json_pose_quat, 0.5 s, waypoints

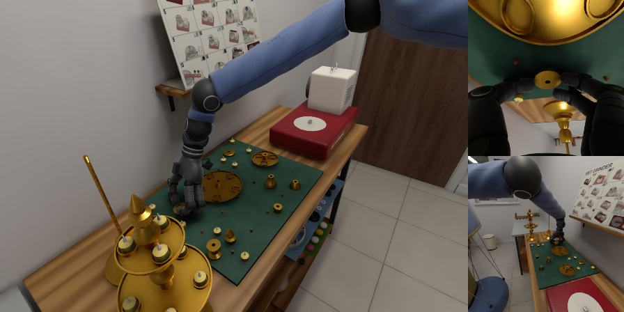R 886 -169 803, 9 41 -91, -95 31 4, 35, tips 0 -30 159, 15 33 161, -15 23 158. Base. Camera 421 186 1373, 47 -67 -57, -84 -55 -5
{"arm": {"position": [0.886, -0.169, 0.803], "rotation": [0.159, -0.569, 0.794, 0.142], "gripper": 0.035, "thumb": [0.000, -0.030, 0.159], "index": [0.015, 0.033, 0.161], "middle": [-0.015, 0.023, 0.158]}, "base": [0.000, 0.000, 0.000]}

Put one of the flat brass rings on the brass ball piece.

{"arm": {"position": [0.883, -0.114, 0.980], "rotation": [0.163, -0.542, 0.812, 0.138], "gripper": 0.020, "thumb": [0.000, -0.024, 0.156], "index": [0.015, 0.023, 0.158]}}
